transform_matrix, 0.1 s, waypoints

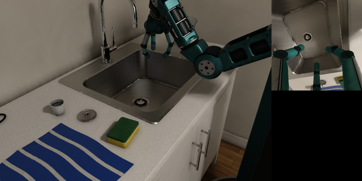R 55 -515 1036, -2 -4 -100, 73 69 -4, 66, tips 0 -48 153, 33 19 153, -33 19 153. Camera 796 -51 1420, -66 -51 -54, -59 80 -3
matrix: -0.688 0.726 -0.018 0.055 0.726 0.687 -0.042 -0.515 -0.018 -0.042 -0.999 1.036; gripper: 0.066; thumb: 0.000 -0.048 0.153; index: 0.033 0.019 0.153; middle: -0.033 0.019 0.153

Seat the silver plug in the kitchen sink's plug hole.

matrix: -0.782 0.624 -0.006 0.106 0.623 0.781 -0.051 -0.524 -0.027 -0.044 -0.999 1.028; gripper: 0.050; thumb: 0.000 -0.036 0.153; index: 0.028 0.017 0.153; middle: -0.028 0.017 0.153
